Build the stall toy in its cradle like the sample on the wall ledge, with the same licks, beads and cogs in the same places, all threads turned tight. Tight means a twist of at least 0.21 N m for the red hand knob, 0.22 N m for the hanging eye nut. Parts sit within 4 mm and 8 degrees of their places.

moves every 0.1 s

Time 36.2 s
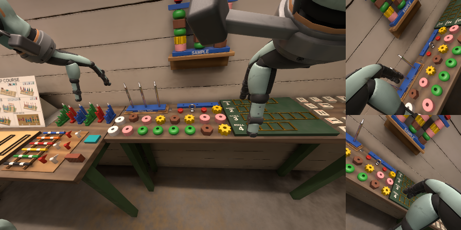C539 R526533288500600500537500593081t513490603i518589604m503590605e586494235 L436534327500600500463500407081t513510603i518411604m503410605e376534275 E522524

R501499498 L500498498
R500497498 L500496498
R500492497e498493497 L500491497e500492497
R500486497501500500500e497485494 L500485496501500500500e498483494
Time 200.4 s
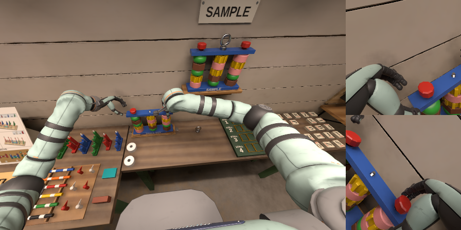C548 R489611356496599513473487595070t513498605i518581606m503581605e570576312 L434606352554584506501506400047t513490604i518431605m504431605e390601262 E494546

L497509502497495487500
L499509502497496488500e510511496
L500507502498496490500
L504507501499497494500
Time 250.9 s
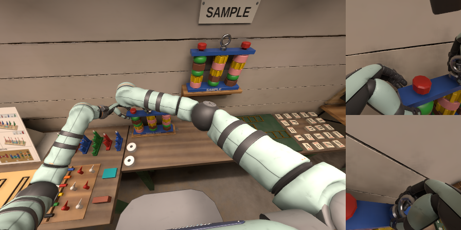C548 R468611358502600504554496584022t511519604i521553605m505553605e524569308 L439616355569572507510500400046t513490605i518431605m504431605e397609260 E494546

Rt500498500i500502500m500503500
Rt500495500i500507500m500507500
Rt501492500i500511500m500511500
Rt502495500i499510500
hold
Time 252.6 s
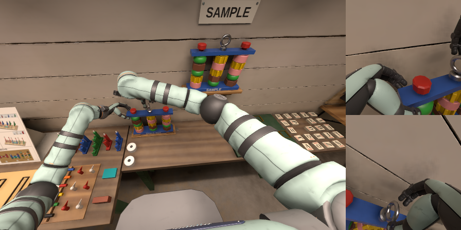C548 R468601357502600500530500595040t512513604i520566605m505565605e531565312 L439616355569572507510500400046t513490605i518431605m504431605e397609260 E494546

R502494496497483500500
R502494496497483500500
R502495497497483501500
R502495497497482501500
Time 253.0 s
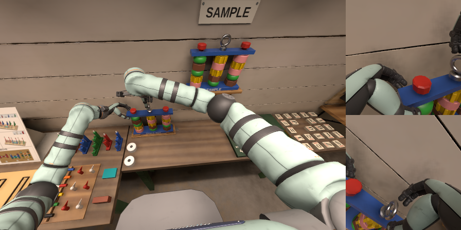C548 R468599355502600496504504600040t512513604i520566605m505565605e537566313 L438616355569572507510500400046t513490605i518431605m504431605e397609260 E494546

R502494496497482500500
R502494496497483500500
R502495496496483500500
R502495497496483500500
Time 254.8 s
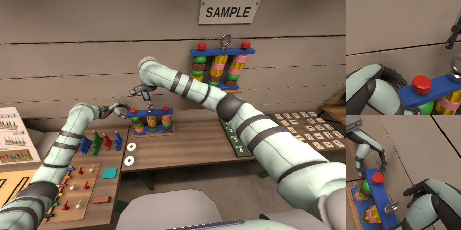C548 R468595353507599488450514586057t513493604i514588604m505537569e545567315 L438616355569572507510500400046t513490605i518431605m504431605e396609260 E494546

Rt500495499i498503499m500499491
Rm500499496
hold
R502502494 Lt500495500i500505500m500505500
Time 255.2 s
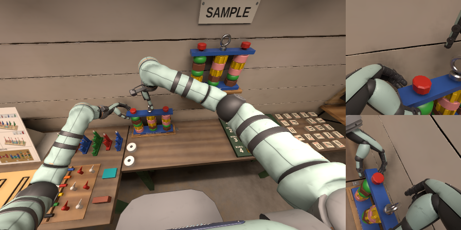C548 R468596352507599488450514586060t513490603i513589604m505536562e545567315 L438616355569572507510500400046t513490605i518431605m504431605e396609260 E494546

R504509486
R505515486 Lt500495500i500505500m500505500
R504519492499500501500 Lt500496500i500505500m500505500
R502515497 Lt500496500i500504500m500504500
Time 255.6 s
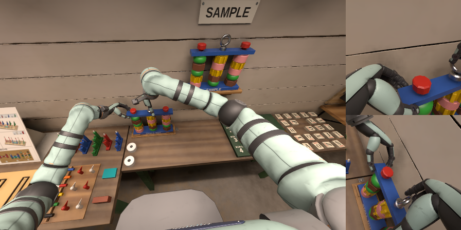C548 R469603348507599488450514585060t513490603i513589604m505536562e548572314 L438616355569572507510500400034t513484605i518438605m504437606e396609260 E494546

Lt500490498i500506499m500503499
R501500499 Lt502477493i500514496m500507497
Lt502471490i499518495m500509497
Lt502475492i499515496m500508498
R504499502 Lt502478494m500509498
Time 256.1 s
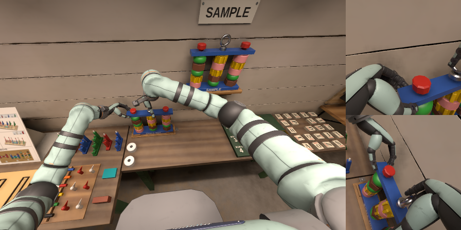C548 R469604348507599488450514585060t513490603i513589604m505536562e548573314 L438616355569572507510500400030t513482604i517439605m503438605e396609260 E494546

R508499506 Lt501481495i500513497m500508498
R512498507 Lt501484497i500511498m500506499
R516499504 Lt501488498i500508499m500505499
R517499499 Lt500490498i500507499m500504499
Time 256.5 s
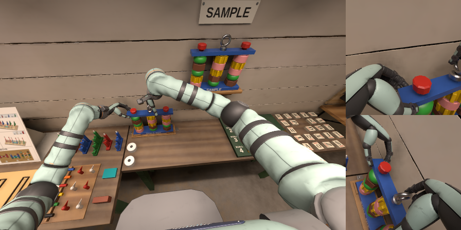C548 R474604351507599488450514585061t513490603i515591603m505536562e552574314 L439616355570572507510500400031t513483605i518439605m503439605e397609260 E494546

R516499494i497498501 Lt500492498i500505499m500503499
R511499489i497496501 Lt500494499i500503499m500502499
R504499485i499495502 Lt500494499
R497499484 Lt500490498i500505499m500503499
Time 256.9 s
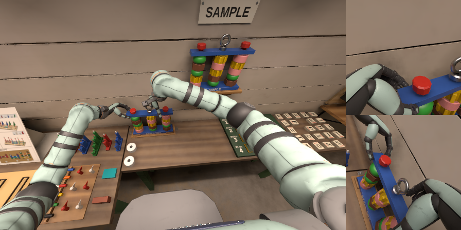C548 R477604347506599488450514586060t513490603i510589604m505536562e556575313 L438616355569572507510500400032t513484605i518439605m503439605e396609259 E494546

R492499485 Lt501485497i500508499m500505499
R488498489i502499501 Lt501483496i500510498
R485498494i503501500 Lm501506498
R485499499
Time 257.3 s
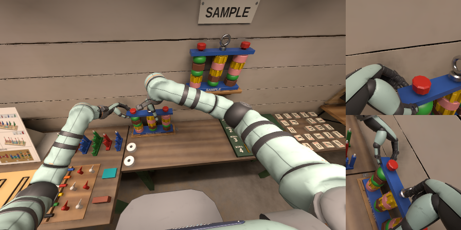C548 R473604343507599488450514586059t513490603i510586605m505536562e553574314 L438616355569572507510500400031t513483604i518439605m503439605e396609260 E494546

R488499504i504503500 Lt501485497m500506499
R492498508i504504499 Lm500505499
R497498511 Lt501486497
R503499512i501507498 Li499509498
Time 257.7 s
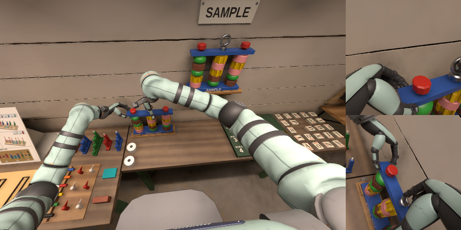C548 R469604347507599487450515585057t513490603i514582606m505536562e548573314 L438616355569572507510500400031t513483604i518439605m503438605e396609260 E494546

R509499512501500500500i501509497 Lt501487497
R513499509i500510496 Lt501488498i499508499
R516499505i499509497 Lm500505499
R518499501
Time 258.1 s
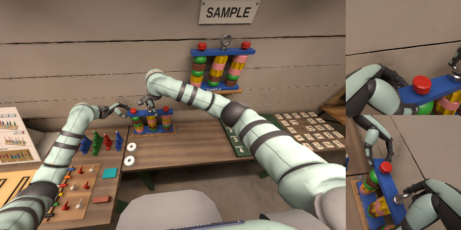C548 R473604351507599488449514585062t513490603i518592603m505536562e552574314 L439616355570572507510500400032t513483605i517439606m504439605e397609260 E494546

R517499495i496502499 Lt500489498i500507498m500504499
R512499489i496497501 Lt500490498
R505499485i496494502 Lt500491498i500505499m500503499
R499499485i496491504
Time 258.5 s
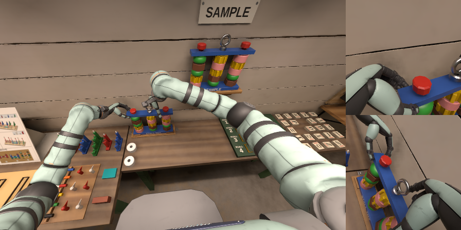C548 R477604347507599488450513586064t513490603i513597600m505536562e556575313 L438616355569572507510500400032t513484605i518440605m503439605e396609259 E494546

R493499486i498491504 Lt501488498i500506499
R488499488i501491504 Lt501485497i500508498m500504499
R486500493i503492503
R486500498i504496502
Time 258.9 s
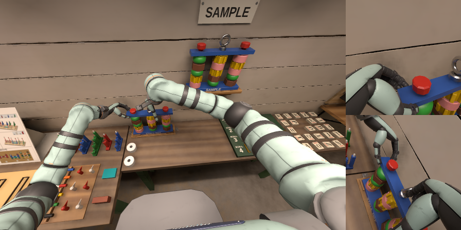C548 R473605344507599488450514586058t513490603i510585605m505536562e553574314 L438616355569572507510500400031t513483604i518439605m503439605e396609260 E494546

R488499504
R492498508i504503500
R497498511i503505499
R503499512i502507498
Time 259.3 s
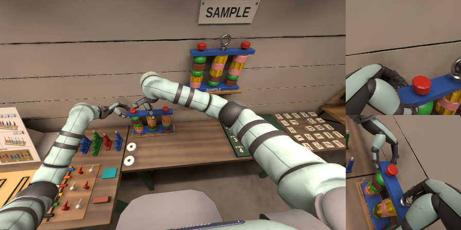C548 R469605347507599488450514585056t513490603i513581606m505536562e548573314 L438616355569572507510500400031t513483604i518439605m503439605e396609260 E494546

R509499512i502509497
R513499509i500510496
R516499505i500510496
R518499501i496508496
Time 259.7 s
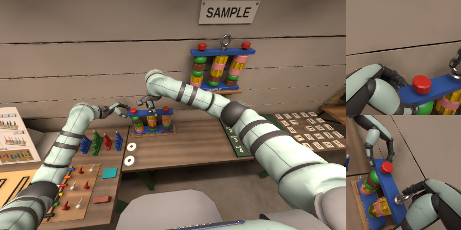C548 R473605350507599488449514585060t513490603i520589604m505536562e552574314 L439616355570572507510500400031t514482604i518439605m503438605e397609260 E494546

R519499496i493505497
R516499491i491500499
R509500486i493495502
R500500484i497494502
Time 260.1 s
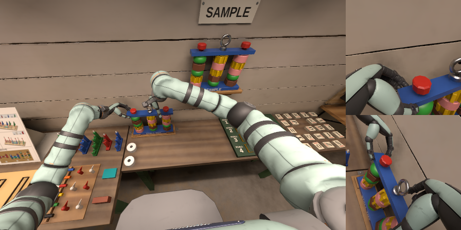C548 R477605347507599488450513586063t513490603i511594601m505536562e556575313 L438616355569572507510500400031t513483604i518439605m503439605e396609259 E494546

R492499485i499495502 Lt501487498
R487499489i501495502
R485499493i503496502
R486499498i504498502
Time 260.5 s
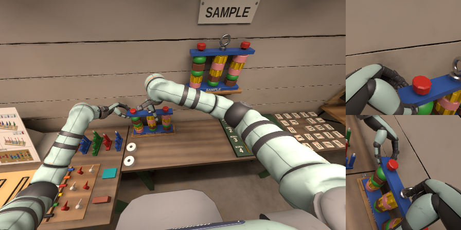C548 R473605343507599488450514586059t513490603i509587604m505536562e553574314 L438616355569572507510500400031t513483605i518439605m503439605e396609260 E494546

R488499504i504500501 Lt501489498i499507499
Ri505502500
R501498497i504504499e500505499 Lt501490498i500506499m500504499
R505498494i503505498
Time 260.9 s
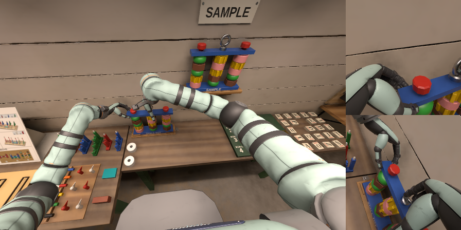C548 R470605344507599488450514586058t513490603i514586605m505536562e550574313 L439616355569572507510500400032t513483605i517439605m503439605e396609260 E494546

R504499496i500504499 Li500506499
hold
Ri498502499
hold
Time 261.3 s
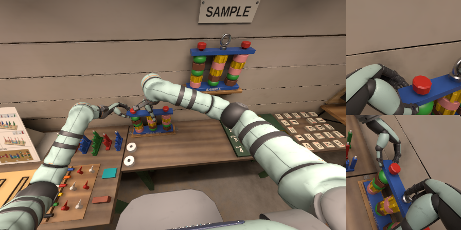C548 R471605343507599488450514586060t513490603i514589604m505536562e551575313 L438616355569572507510500400032t513483605i518439605m503439605e396609260 E494546

R499498501
R496498505
R496499508
R499499511i500503499
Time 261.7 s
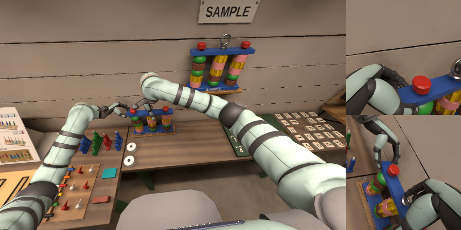C548 R469605346507599488450514585058t513490603i513585605m505536562e548574313 L438616355569572507510500400032t513483605i518439605m503438605e396609260 E494546

R503499512i500505499
R508499511i500507498
R513498508
R516498505i498505498
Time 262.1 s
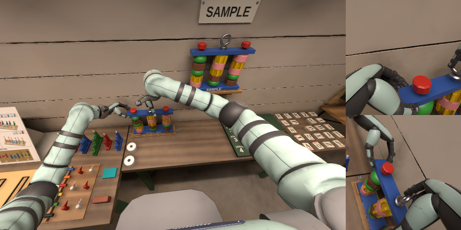C548 R472605350507599488450514585060t513490603i515590604m505536562e550574314 L439616355569572507510500400032t513483605i518439605m503438605e397609260 E494546

R516499501i497503498
R515499495i497499500
R512499490i497497501 Li499507499
R507500487i498496501
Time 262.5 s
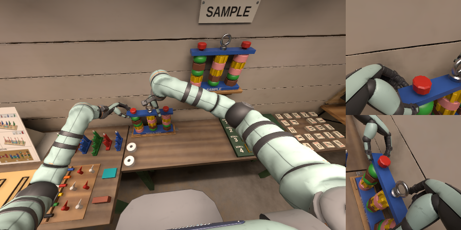C548 R477605349507599488450513586062t513490603i512593602m505536562e555575313 L438616355569572507510500400032t513483605i518439605m503439605e396609259 E494546

R501499486i500496502
R496499486
R491499487i502495502
R488499490i503495502
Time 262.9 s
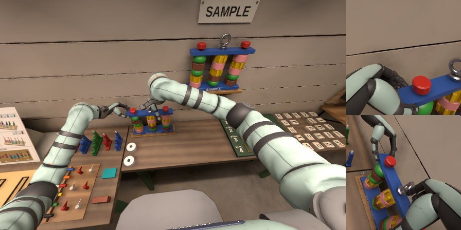C548 R476605344507599488451514586060t513490603i510589603m505536562e555575313 L438616355569572507510500400032t513483605i517439605m503439605e396609259 E494546

R486499494i504497502
R486499500 Lt501491498i500506499m501503499
R488498504i504502500
R492498508i503504499
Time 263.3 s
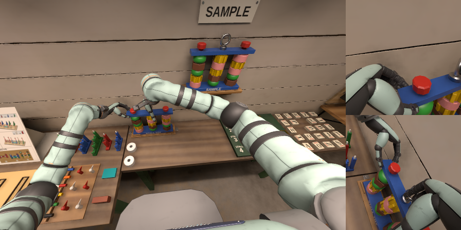C548 R470605344507599488450514586058t513490603i513584606m505536562e550574313 L438616355569572507510500400032t513483604i517439606m504439605e396609260 E494546

R497498510i502506498 Lt500489498i500507498m500504499
R503498512i501507497 Lt500487498i500508498m500505499
R508498511i500508497 Li500509498
R511499509 Lt501486497
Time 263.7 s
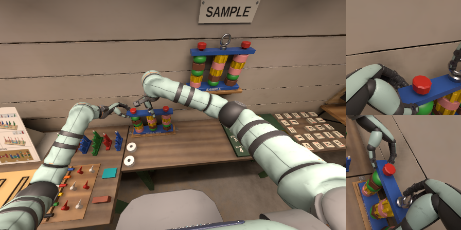C548 R470605349507599488450514585059t513490603i516586604m505536562e549574314 L438616355569572507510500400031t513483605i518439605m504438605e396609260 E494546

Ri499504498 Lt501487497
R500499499i499501499 Lt500488497i499508498
R496498496i498498501 Lt500489498
R497498496i497497501 Lm500504499
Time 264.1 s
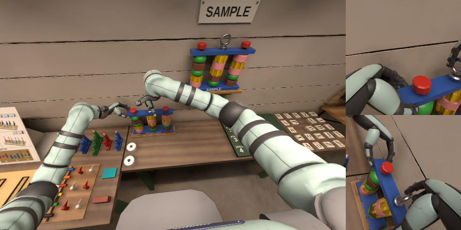C548 R471605350507599488450514585061t513490603i515590603m505536562e549574314 L438616355569572507510500400031t513483604i517439605m504439605e396609260 E494546

Ri498499501 Lt501488498
Lm500504499
hold
hold
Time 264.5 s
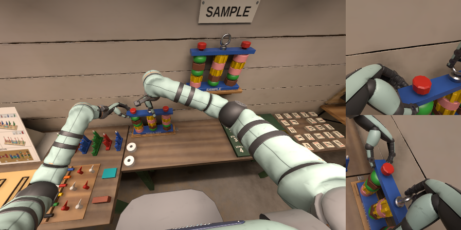C548 R470605350507599488450514586060t513490603i513589604m505536562e549574314 L438616355569572507510500400032t513483605i517439605m504439605e396609260 E494546

R499490497t500505501i499495501
R498481496t500510501i499489501
R498481498500499500500t500512501i500489501
R499485500500498500500t500512500i500488500
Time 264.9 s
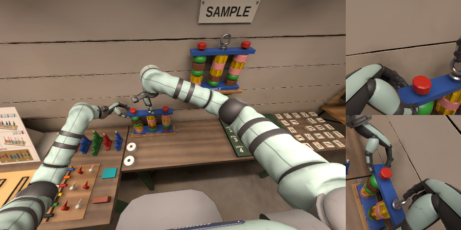C548 R469600349507599488450514585046t513499605i513579605m505536562e548570314 L438616355569572507510500400032t513483605i517439605m504439605e396609260 E494546

R500491502501495501500t500511500i500488500
R501495503502491502500t500512500i500488500
R500498504503487503500t500512500i500488500
R499499506503485503500t500510500i500488500
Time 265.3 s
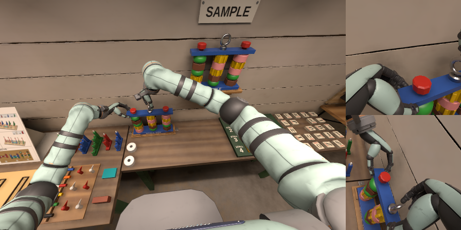C548 R469597351506599491439510578024t513513605i513564605m505536562e549571314 L438616355569572507510500400032t513483605i517439605m504439605e396609260 E494546

R499500507503484503500t500508500i500489500
R499500508503483503500t500509500i500495500
R499501508503483503500t500500499
R499501507503484503500t501510497i502488496m500501499
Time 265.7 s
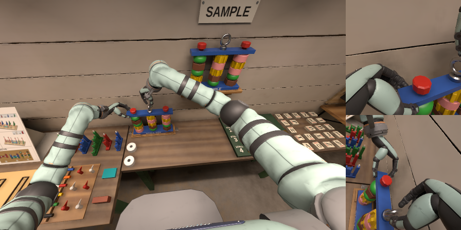C548 R468598355503600497421505561011t513522605i513555605m505536562e550573314 L438616355569572507510500400032t513483605i517439605m504439605e396609260 E494546

R499501504503487503500t500502500i500498500m500501500
R500502502502491503500t500502501
R501507502501495501500t500501500i500501500m500500501
R501512501500498500500t501515496i502485495m500500498
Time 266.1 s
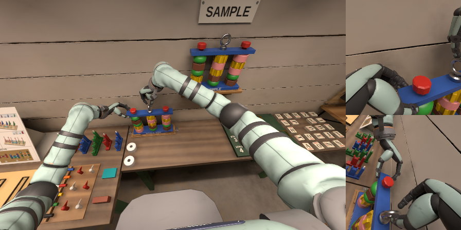C548 R467600357500600500413500548007t513525604i513552605m505537562e550575313 L438616355569572507510500400032t513483605i517439605m504439605e396609260 E494546

R500514500500499500500t500503499i500498499m500499500
R501513499t500503500i500498500m500500499
R502511499t501497501i499506502m500500501
R501504499m500500501
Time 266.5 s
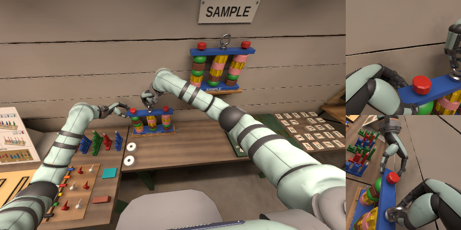C548 R467606357500600500412500548001t513529604i513549604m505537561e550578312 L438616355569572507510500400032t513483605i517439605m504439605e396609260 E494546

R501500499i499504501
R501499499i500501500
R501499499
hold
hold
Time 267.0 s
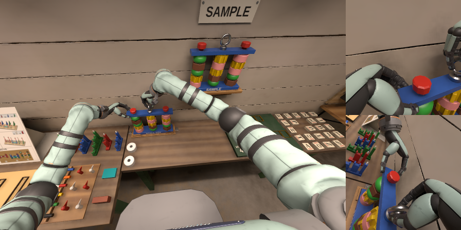C548 R467607357500600500412500548006t513526604i513552605m505536562e550579312 L438616355569572507510500400032t513483605i517439605m504439605e396609260 E494546

R501499499500517500500
R501499499500534500500e497504498
R501498498501542501500
R501498498501543500500
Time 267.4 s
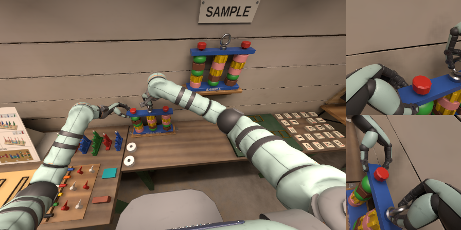C548 R467607357500600500445500584007t511525604i513553606m505536562e548580311 L438616355569572507510500400032t513483605i517439605m504439605e396609260 E494546

R501498499500543500500t501501500
R501498499500543500500
R501498499501540500500
R502498499501536500500t505502500i499498499
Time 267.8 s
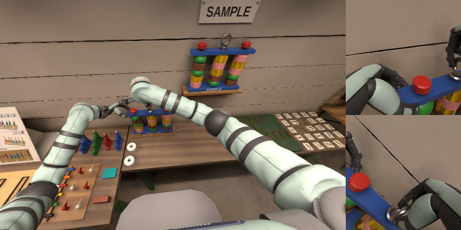C548 R467607357500600500503500600008t507525604i514554606m505536562e537580309 L439616355569572507510500400032t513483605i517439605m504439605e397609260 E494546

R503498499500531500500
R503498499500526500500t510503500i498497499 Lt499488498i500507499
R503498499501516500500
Rt514503500i497496499
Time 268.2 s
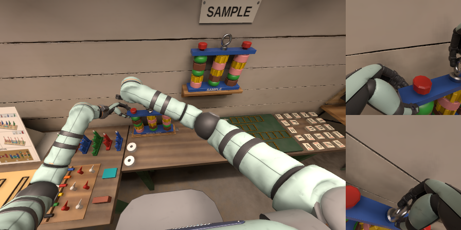C548 R467607357500600501532500595008t504524604i515554606m505536562e528579306 L439616355570572507510500400032t513483605i518439605m504439605e397609259 E494546

R504498498t516504500
Rt518504500i496496499 Lt499490498i500506499
R504498498499499500500t519505500 Li500505499m500503499
R504498499499484500500t521506500 Lt499491498
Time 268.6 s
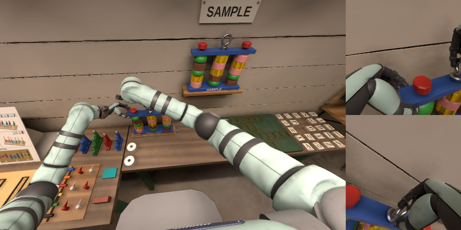C548 R467607357500600500527500596009t506524604i514554606m505536562e528579306 L439616354570572507510500400032t513484605i518439605m504439605e397609259 E494546

R504498499500467499500t522506499i497495498
R503498498500460499500t521507498
R502498498499458500500i498495498 Lt500489498i500507499m500504499
R501498499499458500500t514508497e530496507 Lt501487498i500508499m500505499
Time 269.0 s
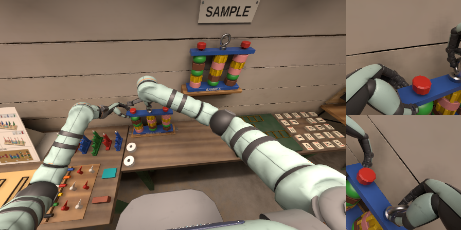C548 R467607357501600500467500595006t519526605i513552605m505536562e541580310 L438616355569572507510500400032t512483604i518439605m504439605e396609260 E494546

R500497499500461501500t510507498 Lt501486497
R499490498500476501500 Lt501487497
R499482498t503504499i499501500 Lt501488498
R499477499t500504499i499503501 Lt501490498i500506498
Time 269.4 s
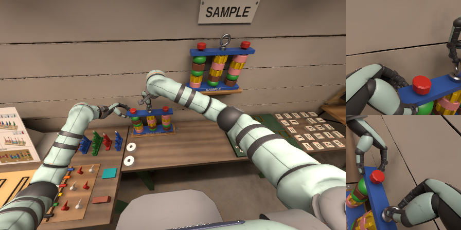C548 R467603357500600500441500581003t526528604i513551605m505536562e548578312 L438616355569572507510500400032t513483604i518439606m504439606e396609260 E494546

R500478499500500500500t497504499 Lt500491499m500504499
R501486499t493499500 Li499505499
Rt490496501 Lt500490498i499506499
Rt491496501 Lt500489498
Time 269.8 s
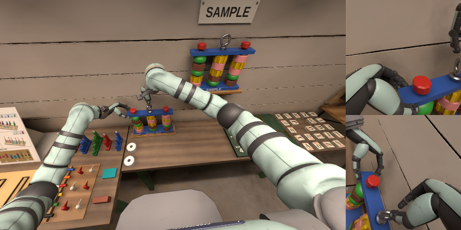C548 R467598357500600500441500581004t517528604i513552605m505536562e548575313 L438616355569572507510500400032t513483605i517439605m504439606e396609260 E494546

Li500507499
R502498497t497496500i500503500 Lt500492499i500505499m500503499
R510497491t499491500i500508500 Lt500497500i500502500m500501500
R519497483t499486500i500513500 L500498499t500501500i500499500m500499500
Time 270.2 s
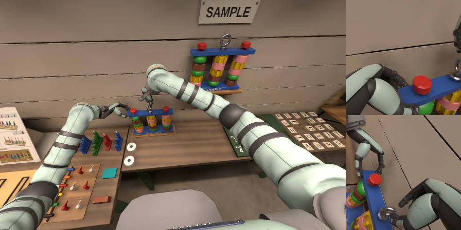C548 R470598355500600501441500581013t513521604i513557605m505536562e550576313 L438616355569572507510500400033t513484605i518438605m504438606e397609260 E494546

R526497477t500483500i500517500 L500497498t500501500i500498500
R530496473t500484500i500516500 L499495498t500502500i500498500m500498500
R531496472499500500500 L491488498t500502500i500498500m500497500
R531496472 L482479495t500505500i500495500m500494500
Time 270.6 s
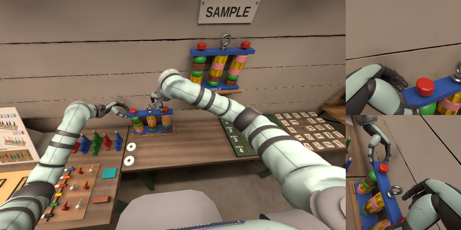C548 R482597344499600501441499581039t513504605i513575606m505536562e562579312 L435613354569572507510500400038t513486605i518436605m504435606e394608259 E494546

R531496471 L475473488t500510500i500490500m500490500
R529496473 L471471481t500510500i500490500m500490500e479487488
R524496478 L469471475i500493500e478487483
R518497483 L470472472m500497499e477486480
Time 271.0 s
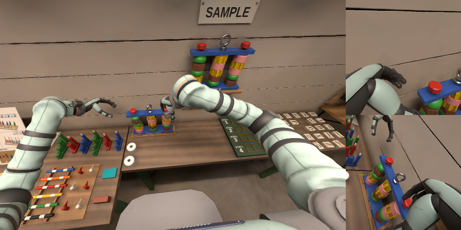C548 R493596334500600501441499581041t513503604i513576606m505536562e575580309 L422601346569572507510500400058t513496605i518425606m503425606e385602254 E494546

R510498490 L476478476
L483484484
L492491492
hold
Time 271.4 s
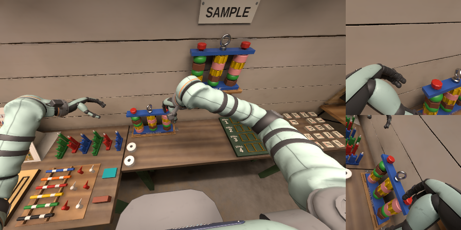C548 R495596333500600500441500581041t513503604i513576606m505536562e578579309 L416596340569572507510500400060t513497605i518425606m503424605e379598248 E494546

L501498499
hold
hold
hold
